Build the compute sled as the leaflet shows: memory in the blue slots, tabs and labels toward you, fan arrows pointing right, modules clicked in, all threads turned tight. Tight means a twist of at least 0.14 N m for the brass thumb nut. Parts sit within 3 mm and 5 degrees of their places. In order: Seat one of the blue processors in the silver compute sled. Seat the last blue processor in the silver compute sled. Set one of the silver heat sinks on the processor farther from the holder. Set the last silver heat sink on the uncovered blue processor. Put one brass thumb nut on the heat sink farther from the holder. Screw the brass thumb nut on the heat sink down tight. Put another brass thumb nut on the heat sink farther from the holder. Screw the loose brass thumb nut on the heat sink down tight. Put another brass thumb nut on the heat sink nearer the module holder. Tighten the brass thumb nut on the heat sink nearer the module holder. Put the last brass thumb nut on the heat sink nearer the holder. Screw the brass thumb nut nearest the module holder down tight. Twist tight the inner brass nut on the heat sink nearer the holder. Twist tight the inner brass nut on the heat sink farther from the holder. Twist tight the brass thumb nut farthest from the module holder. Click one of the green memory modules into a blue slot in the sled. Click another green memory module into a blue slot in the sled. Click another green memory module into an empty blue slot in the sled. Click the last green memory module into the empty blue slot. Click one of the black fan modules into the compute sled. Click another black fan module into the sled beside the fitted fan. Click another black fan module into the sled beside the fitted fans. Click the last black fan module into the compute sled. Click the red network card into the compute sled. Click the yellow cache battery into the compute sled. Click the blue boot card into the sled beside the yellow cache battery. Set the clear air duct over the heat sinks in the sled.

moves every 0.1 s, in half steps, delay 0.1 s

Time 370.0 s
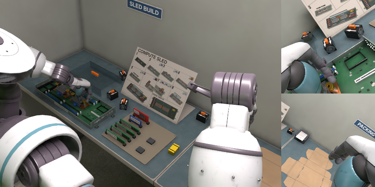C537 R565651402500600499567501574119t521486652i530630654m506630655e527677306 L427768586500600500433500426000t509454654i536430655m509444591e304666563

Lt495502500i505497500
Lt497504500i504495500
Lt502507500i498493500
Lt510509500i491491500
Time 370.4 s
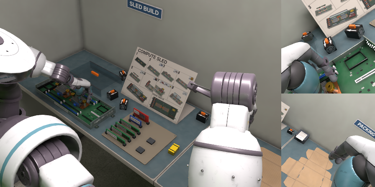C537 R565651402500600499567501574119t521486652i530630654m506630655e527677306 L427768586499600500433500426000t505456654i540427655m509444591e304666563

Lt515509500i486492500
Lt514505500i488496500
Lt508498499i493503499
Lt504490498i498510498
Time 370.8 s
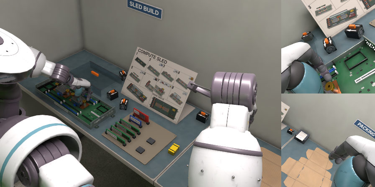C537 R565651402500600499567501574119t521486652i530630654m506630655e527677306 L427768586499600500433500426013t520464654i525419655m509444591e304666563

Lt502486498i501513498
Lt499489498i502511498
Lt498489498i502511498
Lt497489497i503511497
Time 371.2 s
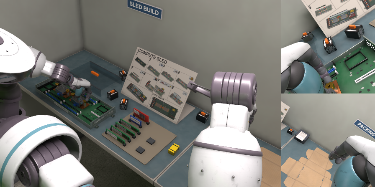C537 R565651402500600499567501574119t521486652i530630654m506630655e527677306 L427768586500600500433500426005t521460654i525424655m509444591e304666563

Lt497488497i504511497
Lt497487497i505512497
Lt497486498i505512497
Lt498485498i504513497
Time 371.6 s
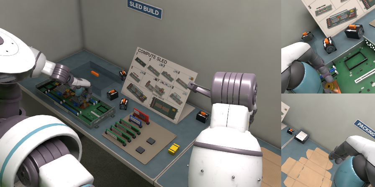C537 R565651402500600499567501574119t521486652i530630654m506630655e527677306 L427768586500600500433500426003t516459654i530426655m509444591e304666563

Lt499485498i502513497
Lt501485498
Lt496497500i502501500
Lt495500500i504498500
